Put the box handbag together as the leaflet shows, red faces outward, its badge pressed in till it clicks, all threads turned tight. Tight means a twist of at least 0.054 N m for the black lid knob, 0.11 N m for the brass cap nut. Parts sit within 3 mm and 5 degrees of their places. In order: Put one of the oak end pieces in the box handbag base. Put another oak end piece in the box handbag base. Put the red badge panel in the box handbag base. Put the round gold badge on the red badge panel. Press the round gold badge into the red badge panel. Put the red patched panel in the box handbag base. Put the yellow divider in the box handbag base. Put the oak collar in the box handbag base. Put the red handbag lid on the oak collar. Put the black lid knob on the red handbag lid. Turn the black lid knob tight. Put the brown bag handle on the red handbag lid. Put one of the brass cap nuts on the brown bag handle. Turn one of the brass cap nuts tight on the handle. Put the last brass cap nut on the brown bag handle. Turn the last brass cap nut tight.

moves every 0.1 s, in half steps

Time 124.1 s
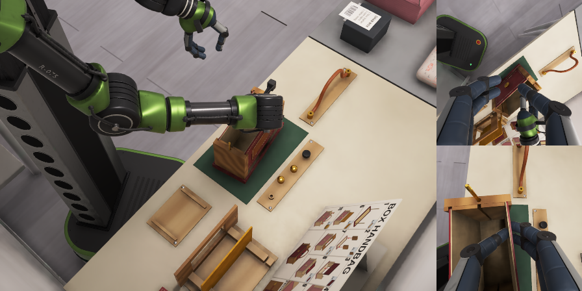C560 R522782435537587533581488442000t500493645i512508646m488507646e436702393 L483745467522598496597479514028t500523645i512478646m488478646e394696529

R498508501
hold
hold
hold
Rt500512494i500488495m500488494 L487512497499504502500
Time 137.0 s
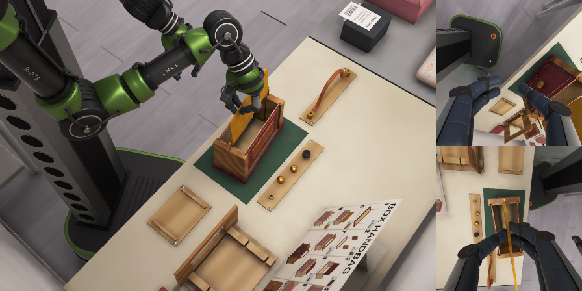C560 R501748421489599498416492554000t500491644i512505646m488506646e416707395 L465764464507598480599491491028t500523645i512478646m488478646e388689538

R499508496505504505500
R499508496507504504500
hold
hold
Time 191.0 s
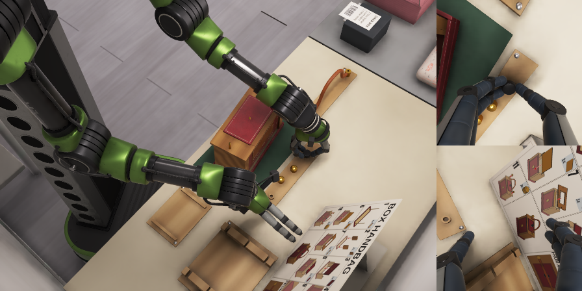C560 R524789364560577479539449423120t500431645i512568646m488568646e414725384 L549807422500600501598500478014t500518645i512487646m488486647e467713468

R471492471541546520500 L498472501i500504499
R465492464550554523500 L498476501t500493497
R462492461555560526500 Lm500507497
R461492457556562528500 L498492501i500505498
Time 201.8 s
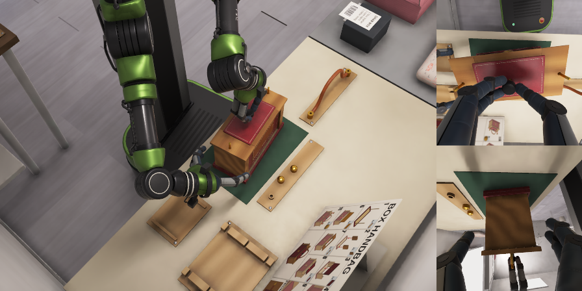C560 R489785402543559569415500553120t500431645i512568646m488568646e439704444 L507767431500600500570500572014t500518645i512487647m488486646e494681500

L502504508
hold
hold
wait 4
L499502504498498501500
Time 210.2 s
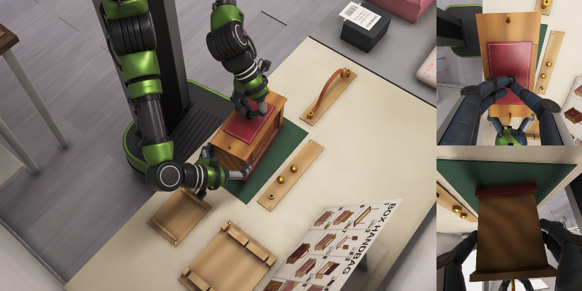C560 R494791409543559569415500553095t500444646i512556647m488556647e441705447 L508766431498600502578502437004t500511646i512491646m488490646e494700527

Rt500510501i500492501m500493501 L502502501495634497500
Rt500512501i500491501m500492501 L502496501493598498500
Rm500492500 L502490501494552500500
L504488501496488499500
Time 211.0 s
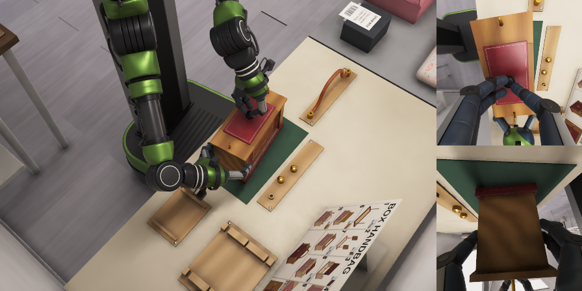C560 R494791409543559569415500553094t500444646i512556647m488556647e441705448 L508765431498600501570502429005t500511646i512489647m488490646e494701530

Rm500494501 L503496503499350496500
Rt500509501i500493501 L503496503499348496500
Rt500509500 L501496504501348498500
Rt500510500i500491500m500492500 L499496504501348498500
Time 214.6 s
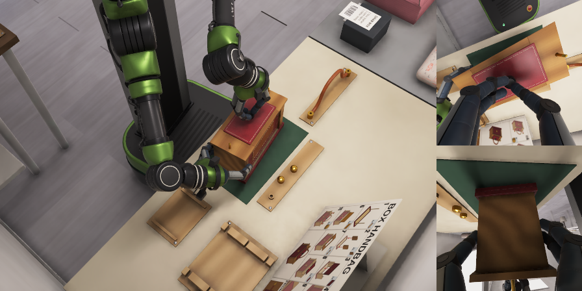C560 R494791409543559569415500553095t500444646i512556647m488556647e441705448 L508766431499600499595501532004t500511646i512491646m488490646e493689508

L501504504499652498500
L501504504499654498500i500499501
Rt500508501i500494501m500495501 L501504502499654496500
L501504502497652497500
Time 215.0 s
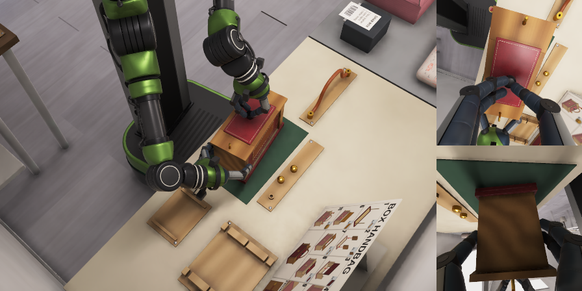C560 R494791409543559569415500553095t500444646i512556647m488556647e441705447 L508766431498600502586502450004t500511646i512490646m488490646e493698523

L501504502495646497500
Rt500510500i500492500m500493500 L502502501495640497500
Rt500512500i500491500m500492500 L502496499493606498500i500499502
Rt500511501 L504490499493564498500
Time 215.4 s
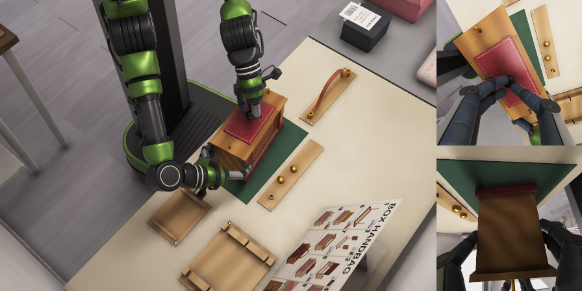C560 R494791410543559569415500553094t500444645i512556646m488556647e441705447 L508766431500600501533502406005t500511646i512489647m488490646e496702532

Rt500509501i500493501m500494501 L502488499
Rt500506501i500495501m500496501 Li500501500
Rt500504501i500496501m500497501 Li500501499
L499496502500502500500i500501499
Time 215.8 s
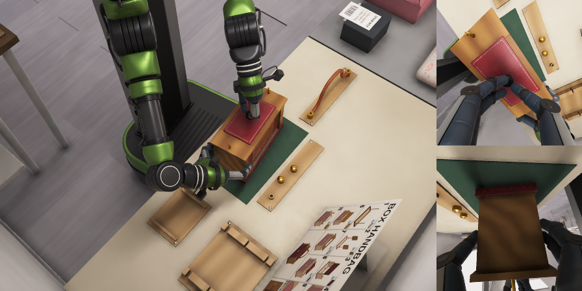C560 R494791409543559569415500553095t500444646i512557647m488557647e441705448 L508765431500600500526500403004t500511646i512490647m488490646e496703534

Rt500505500i500495500m500496500
Rt500510500i500492500m500493500
Rt500513501i500490501m500490501
Rt500511501i500491501m500492501
Rt500508501i500494501m500495501
Rt500505501i500496501m500496501
Rt500504500m500497500
Rm500496500
Rt500508501i500493501m500494501
hold
Rt500507501i500495500m500495500 L501498504500498500500
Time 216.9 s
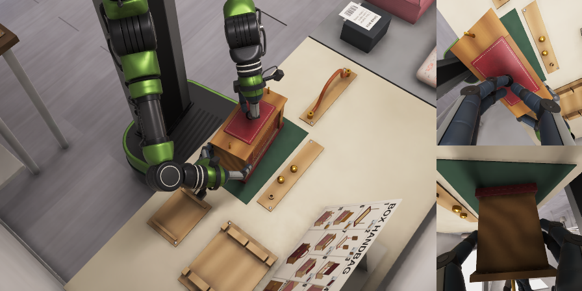C560 R494791409543559569415500553095t500444646i512556647m488556647e441705447 L508765431500600500525500403004t500511646i512490647m488490646e496703534

Ri500494500m500495500 L501498504500470500500
Rt500508500i500493500m500494500 L504500505500430500500
Rt500508501 L504500505500394500500
Rt500506501i500495501m500495501 L503498503500370500500
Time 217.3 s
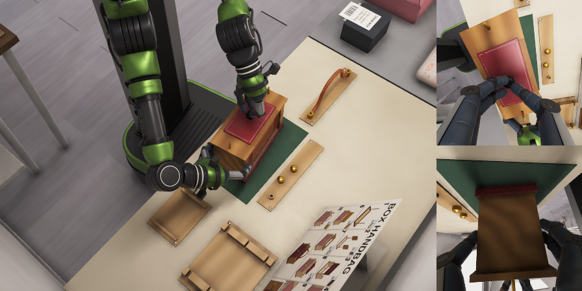C560 R494791409543559569415500553095t500444645i512556646m488556647e441705448 L508765432499600501560502420004t500511646i512490647m488490646e495702532

Rt500505501i500496501m500497501 L502496501499358498500
Rt500504500i500497500m500498500 L502496501499350498500
Rt500506500i500495500m500496500 L503496503499348496500
Rt500509501i500493501m500493501 L502496506501348496500
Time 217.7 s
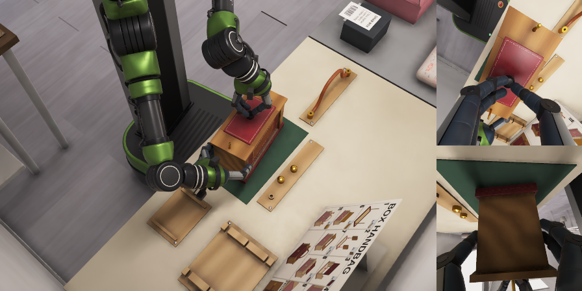C560 R494791409543559569415500553095t500444645i512556646m488556647e441705448 L509765431498600499600502491004t500511646i512490647m488490646e493697521

Rt500508501i500494501m500494501 L502496506501350498500
Rt500505501i500495501m500496501 L500496506502350499500
Ri500496500m500497500 L500500508504370499500
L500506508504414499500
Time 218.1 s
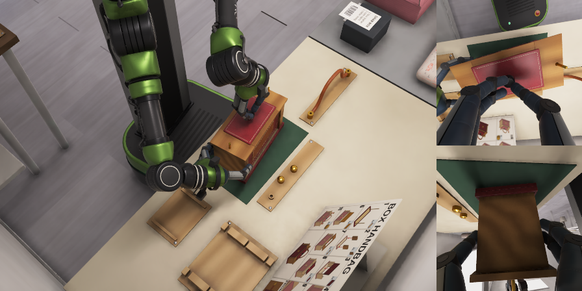C560 R494791409543559569415500553095t500444646i512556646m488556647e441705448 L509766432500600499576501565004t500511646i512490647m488490646e494686506

Rt500507501i500494501m500495501 L500510506504478499500
Ri500494501 L499508504500552500500
L499506502501606502500
Rt500508501i500493501m500494501 L501506504500636500500
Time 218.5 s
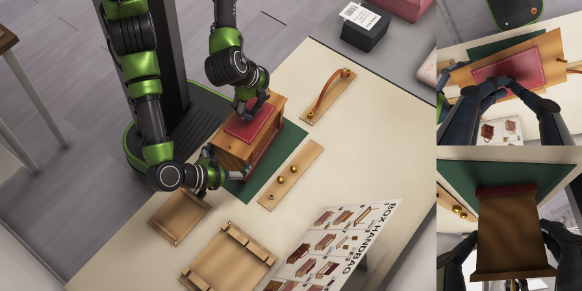C560 R494791409543559569415500553095t500444646i512556647m488556647e440705448 L509766431499600499590501543004t500511646i512491646m488490646e494687506

Rt500510501i500492501m500493501 L501504504501648498500
Rt500511500m500492500 L501504504499652498500
Rt500512500i500491500 L501504504499654498500i500498501
L501504504499654496500
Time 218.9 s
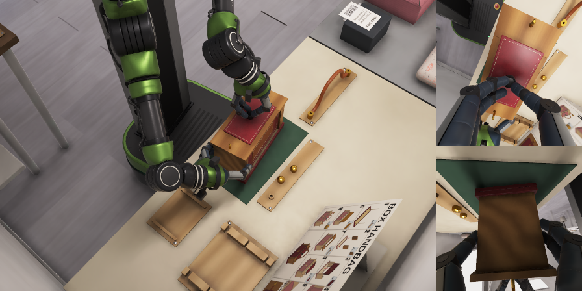C560 R494791410543559569415500553094t500445645i512556647m488556647e441705447 L508767431498600501592502461004t500511646i512491646m488490646e493697521

Rt500509501i500493501m500494501 L501504502497650497500i500498502
Rt500506501i500495501m500495501 L501502502495644497500
Rt500504501i500496501m500497501 L501500502495628497500i500498502
Rt500504501i500497500m500497500 L502494501493590498500
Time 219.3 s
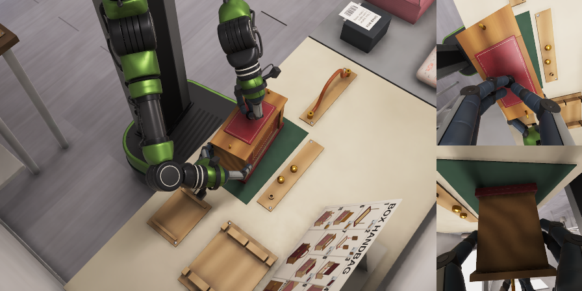C560 R494791409543559569415500553095t500444646i512556647m488556647e441705447 L508766431500600502539502408004t500511646i512490646m488490646e495702532

Rt500506501i500495500m500496500 L504488501496540499500
Rt500510501i500492501m500493501 L504488501496476499500
Rt500511501i500491501m500491501 L501490504498422501500
Rm500492501 L499496504500384500500i500501499
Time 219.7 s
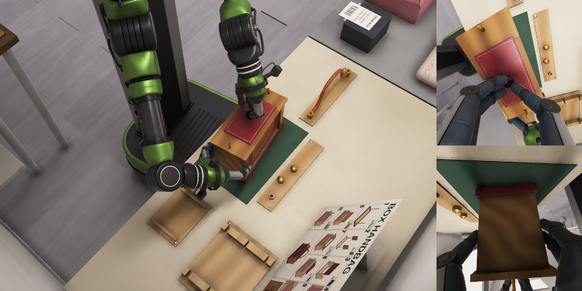C560 R494791409543559569415500553094t500445646i512556647m488556647e441705448 L508765431499600501551501414005t500511646i512489648m488490646e496703533

L501496504499364498500
L502496501499354498500
Rt500509501 L502496501499350496500
L503496503499348496500
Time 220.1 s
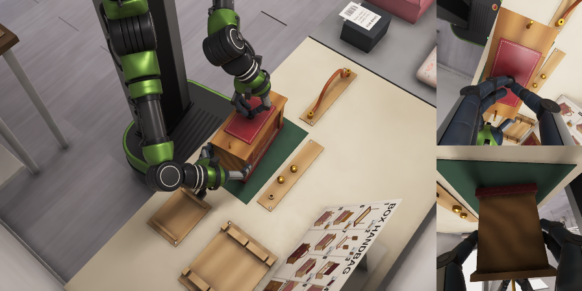C560 R494791409543559569415500553094t500445646i512556647m488556647e441705448 L508765432498600500598502478004t500511646i512490647m488490646e493698523

L501496504501348498500
L500496506501348498500
Rt500510501 L500496506502352499500
L500502508504388499500
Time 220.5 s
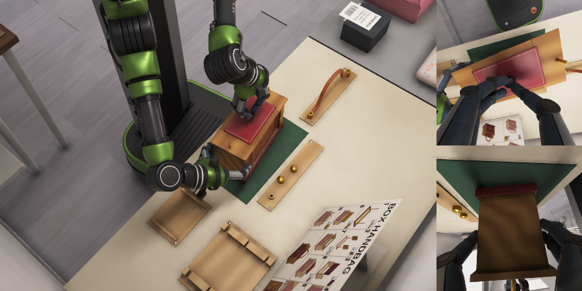C560 R494791409543559569415500553094t500445646i512556647m488556647e441705448 L508766432500600498581501558004t500511646i512490647m488490646e493688508

L502508508
L500510506502510499500
L499506502500576500500
L499506502500622500500
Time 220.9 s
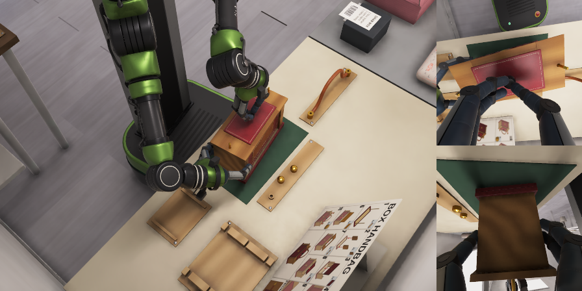C560 R494791409543559569415500553094t500445646i512556647m488556647e440705448 L508767431499600499585501553004t500511646i512491646m488490646e494685505

L501504504500642500500
Rt500511501i500490501m500491501 L501504504501650498500
L501504502499652498500i500499502
L501504502499654496500i500499502
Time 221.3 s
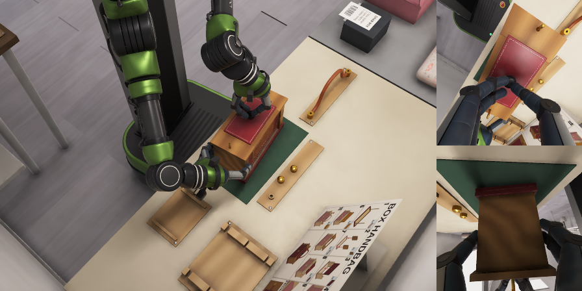C560 R494791409543559569415500553094t500444646i512556647m488556647e441705447 L508767431498600501596502473004t500511646i512490646m488490646e493696519

Rt500512500 L501504502497654497500i500499502
Rt500513500 L501504502497648497500
L502504501495642497500i500499501
Rt500511501 L502500499495614497500i500499501
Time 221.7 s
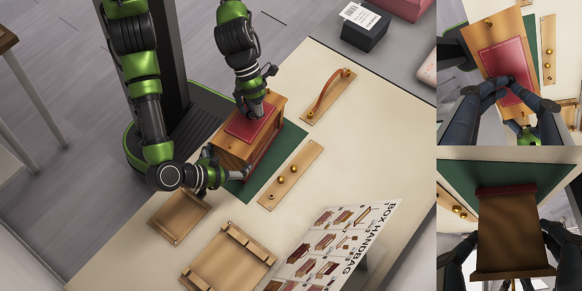C560 R494791409543559569415500553094t500445646i512556647m488556647e441705447 L508766431499600502546502411005t500511646i512490647m488490646e495702531

Rt500510501i500492501m500493501 L504492499494572500500
Rt500508501i500493501 L504488501496512499500
Rm500494500 L502490501496452499500
L501492504498406501500i500501500
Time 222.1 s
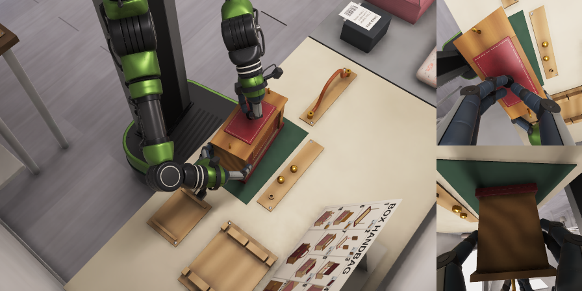C560 R494791409543559569415500553094t500445646i512556647m488556647e441705447 L508765431500600501543501410005t500511646i512489648m488490646e496703533

Rt500509500i500491500m500492500 L501496504498376501500i500501499
L503496503499360498500
Ri500493501m500494501 L503498503499352498500
Rt500507501i500495501m500496501 L502496501499348496500
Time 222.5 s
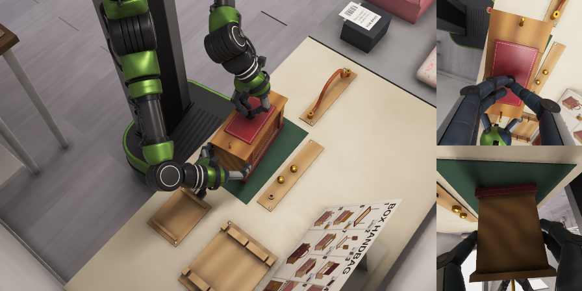C560 R494791409543559569415500553095t500444645i512556647m488556647e441705448 L508766432498600500594502465004t500511646i512490647m488490646e494699525

Rt500505501i500496501m500497501 L501496504501348498500
Rt500503501i500497500m500497500 L500496506501348498500
Ri500495500m500496500 L500496506502348499500
Rt500507501i500493501m500494501 L500498508503364497500
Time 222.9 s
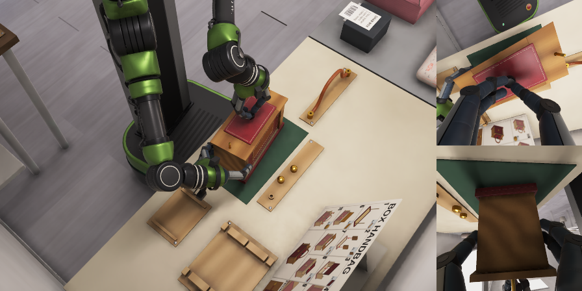C560 R494791409543559569415500553096t500444646i512557646m488557647e441705448 L508766432499600499592502539004t500511646i512490647m488490646e493690510

Rt500510501i500492501m500493501 L500504508504406499500
L500510506504464499500
Ri500492501 L499508504502538501500
Rm500492501 L500504500501596502500
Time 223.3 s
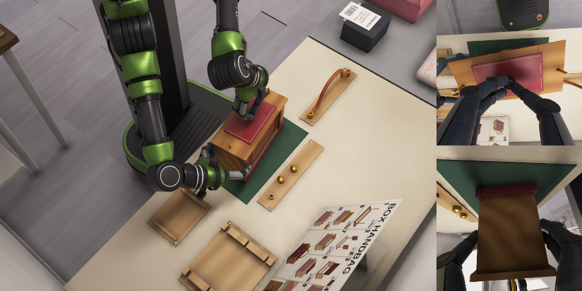C560 R494791409543559569415500553094t500445646i512556647m488556647e440705448 L508767432500600500579500561004t500511646i512491646m488490646e494684503

L501504502500632500500
L501504504499646498500i500499501
Rt500510500 L501504502499652498500
L501504502499652498500
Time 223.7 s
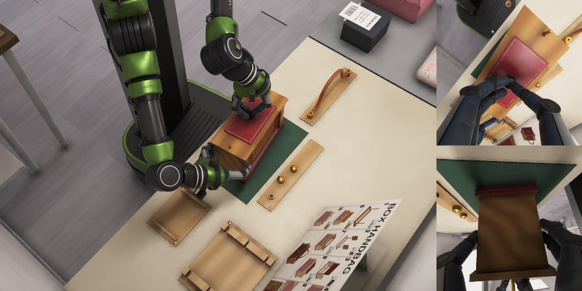C560 R494791409543559569415500553094t500444646i512556647m488556647e441705448 L508767431498600501599502486004t500511646i512490646m488490646e493694517

L501504502498654499500
Rt500509501m500494501 L501504502497652497500
Rt500507501i500494500m500495500 L501502502495646497500i500499502
Rt500506501i500495500 L500502500495634497500
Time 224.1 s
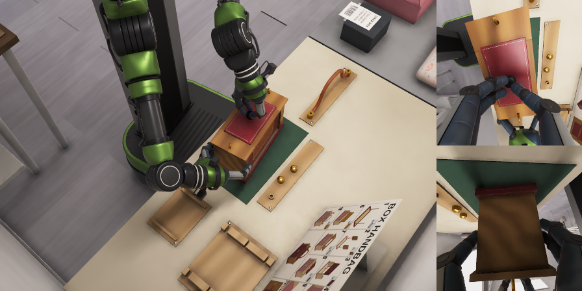C560 R494791409543559569415500553095t500444645i512556647m488556647e441705447 L508767431499600502556503417004t500511646i512490646m488490646e495701530

Rm500496500 L502496499493598498500
L502488499494556500500i500500501
Rt500506501
hold
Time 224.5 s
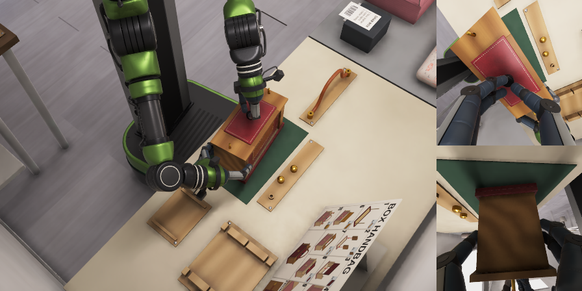C560 R494791409543559569415500553095t500444646i512557646m488557647e441705447 L508765431500600500526500403005t500511646i512489648m488490646e496703534

Rt500505501i500495501 Li500501499
hold
Rt500507501i500494501m500495501
Rt500509501i500492501m500493501
Rt500511501i500491501m500492501 L501498502
Rt500512500i500490501m500491501
hold
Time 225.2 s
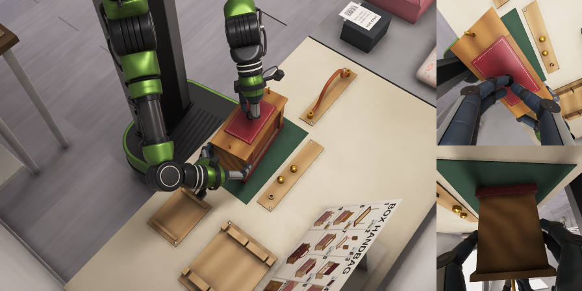C560 R494791409543559569415500553094t500445646i512556647m488556647e441705448 L508765431499600500526500403004t500511646i512490647m488490646e496703534

hold
Rt500509501i500492501m500493501
Rt500507501i500493501m500494501
Rt500506501i500495501m500495501
Rm500495500
Rt500508500i500493500m500494500 L499498502500496500500
Rt500510501i500491501m500492501 L501498504500464500500
Rm500492501 L504498505502424499500
Rt500508501i500493501m500494501 L505498505501388498500
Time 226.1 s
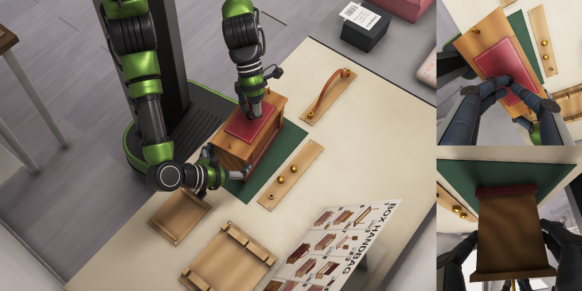C560 R494791409543559569415500553094t500445646i512556647m488556647e441705447 L508765431499600501541501409004t500511646i512490647m488490646e496703533

Rt500507501 L505498503499366498500
Ri500494500m500495500 L504496501497354497500
Rm500494500 L502496501497350497500
Rt500509501i500493501 L503496503499350496500
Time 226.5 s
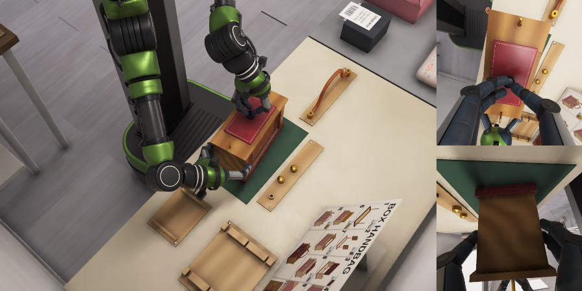C560 R494791409543559569415500553095t500444646i512556646m488556647e441705448 L509765431499600500593501464004t500511646i512490647m488490646e493699524

Ri500493501m500494501 L502496506501348498500
Rt500508501 L500496506502348499500
Rt500507501i500494501m500495501 L500496506502350499500
Rm500494501 L500500508504380499500
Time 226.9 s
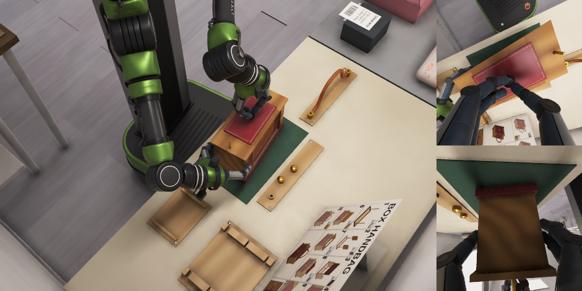C560 R494791409543559569415500553095t500444646i512556647m488556647e441705448 L509766431500600498589501546004t500511646i512490647m488490646e493689508

Rt500508501i500492501m500493501 L500508508504424499500
Rt500510501i500491501m500492501 L500510506502494499500
Rt500512501i500490501m500491501 L499508502500564500500
Rt500512500 L501506502500614500500
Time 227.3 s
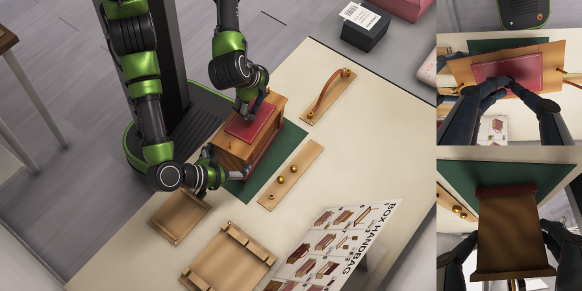C560 R494791409543559569415500553094t500445646i512556647m488556647e440705448 L509766431500600499578500562004t500511646i512491646m488490646e494685504

L501504504502640499500
L501504504501650498500
L501504504501652498500i500498501
Rt500509501i500492501m500493501 L501504504499654498500
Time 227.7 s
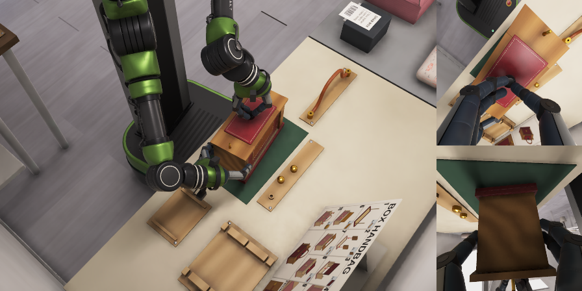C560 R494791409543559569415500553094t500445646i512556647m488556647e441705447 L509767431499600500600501498004t500511646i512490646m488490646e493695518

Rt500508501i500493501m500494501 L501504504499654498500
Rt500507500i500494500 L501502504497650497500i500499502
L501502502495642497500
Rt500509500i500493500 L502498499495622497500i500498502
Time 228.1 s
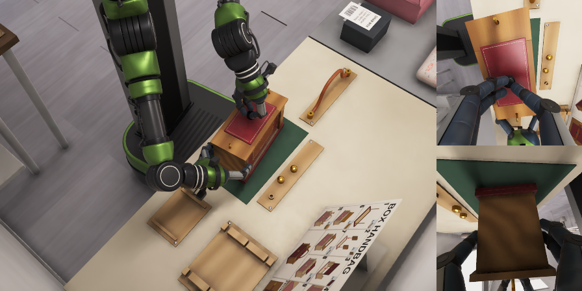C560 R494791409543559569415500553095t500444645i512556647m488556647e441705447 L508767431499600502557502418004t500511646i512491646m488490646e495702530

Rt500508501i500494501m500495500 L504492499493580498500
Rt500506501i500495501m500496500 L504488501496526499500
Rt500504501i500496501m500497500 L503488503498464499500
Rt500503500i500497500m500497500 L501492504498414501500i500501500
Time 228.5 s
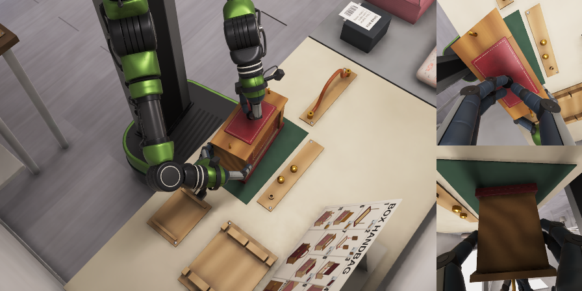C560 R494791409543559569415500553095t500444645i512557647m488557647e441705447 L509766431500600501535501406005t500511646i512489648m488490646e496703533

Ri500495500 L501496504498380499500i500501499
Rt500506501i500494501m500495501 L502496501498362499500
Rt500506501i500495501 L502496501499352498500
Rt500504501i500497501m500497501 L502496501499350498500
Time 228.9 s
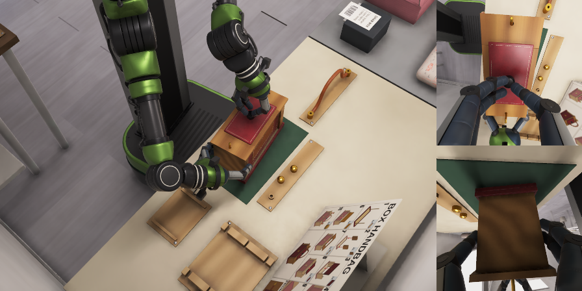C560 R494791409543559569415500553095t500444645i512556647m488556647e441705447 L509765431499600501588502452004t500511646i512490647m488490646e494699526

Ri500496500m500497500 L503496503499348496500
Rt500507500i500493500m500494500 L502496506501348496500
Rt500510501i500491501m500492501 L500496506501348498500
L498496509502356499500
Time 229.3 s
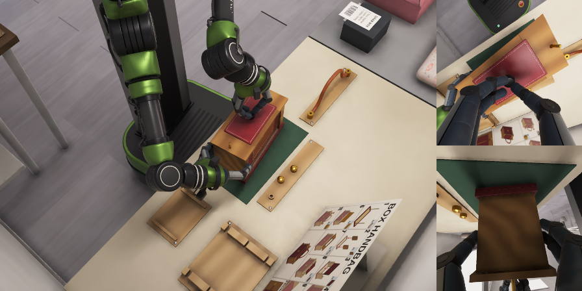C560 R494791409543559569415500553095t500444645i512556646m488556647e441705448 L509766431500600499594501535004t500511646i512490647m488490646e493690510

Rt500507501i500494501m500495501 L500502508502396499500
Rt500506500i500495500m500496500 L500510508504450499500
Rm500495500 L499510504502526499500
Rt500506501i500493501 L501506502501586502500
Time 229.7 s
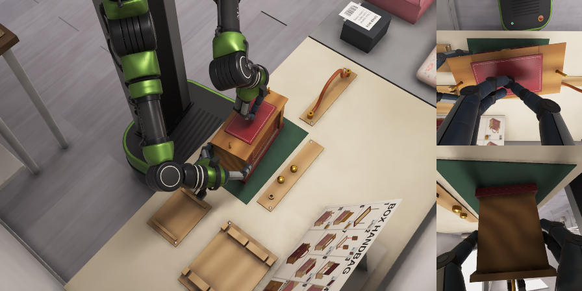C560 R494791409543559569415500553095t500444645i512557646m488557647e441705448 L509766432501600500574500568004t500511646i512490646m488490646e494684503

Rt500505501i500495501m500496501 L501504502501626502500
Rt500504501i500496501m500497501 L501504504502644499500
L501504504501652498500
Rt500507500i500495500m500495500 L501504504499654496500
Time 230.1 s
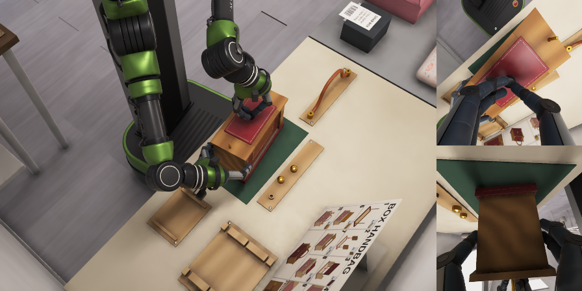C560 R494791409543559569415500553095t500444646i512556647m488556647e441705448 L509767431498600500600501501004t500511646i512490646m488490646e493694516

Rt500511501i500492501m500492501 L501504504499654496500i500499502
Rt500512501i500491501 L501502502497652497500
Rt500510501i500492501m500493501 L501502502498646499500
Rt500507500i500494500m500495500 L501504502496640499500
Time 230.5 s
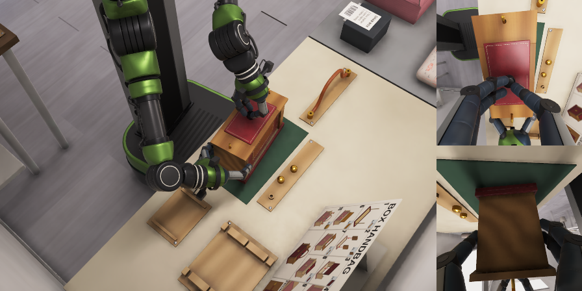C560 R494791409543559569415500553094t500445646i512556647m488556647e441705447 L508767431499600502567502426004t500511646i512490647m488490646e495701529

L502498499495606497500i500499501
L504490499
Rt500505501i500496501m500497501 L504488501496500499500
Rt500504501i500497501 L502490501498442501500
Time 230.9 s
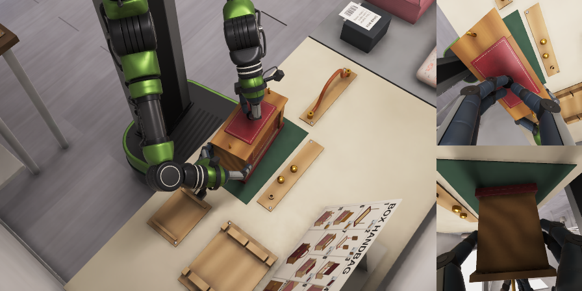C560 R494791409543559569415500553095t500444645i512556646m488556647e441705447 L509766431500600501529501404005t500511646i512489647m488490646e496703533

Rt500502501m500498501 L501494504498398501500
Rt500503500i500495500m500496500 L501496504498370499500i500501499
Rt500507500i500493500m500494500 L501496504498356499500
Rt500512501i500490501m500491501 L503496503499350496500
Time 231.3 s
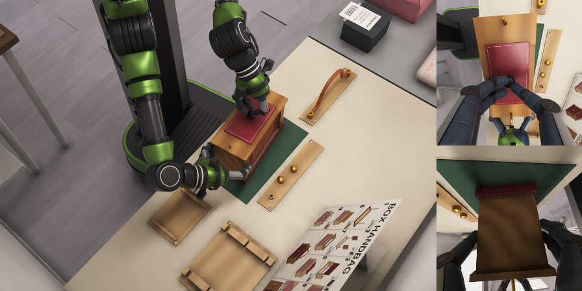C560 R494791409543559569415500553095t500444645i512556646m488556647e441705448 L509766431499600501581502442004t500511646i512490647m488490646e494700527

Rt500511501i500492501m500493501 L503496503499350496500
Rt500508501i500494501m500495501 L503496503501350498500
Rt500505501i500495501m500496500 L502496506501350498500
Rt500504501i500496501m500497500 L500496506502348499500
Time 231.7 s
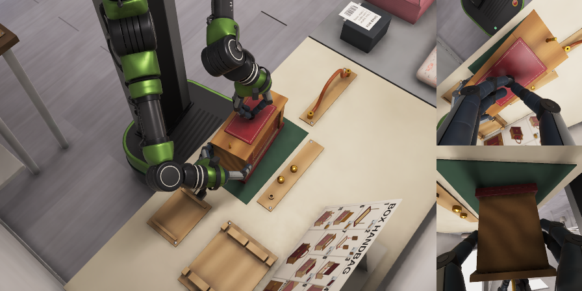C560 R494791409543559569415500553095t500444645i512557647m488557647e441705448 L509766431499600499598501522004t500511646i512490647m488490646e493692513

L500498508501370498500
Rt500507501i500494501m500495501 L500506508504414499500
Rt500509501i500492501m500493501 L500510506502480499500
Rt500511501i500490501m500491501 L499508502502550501500
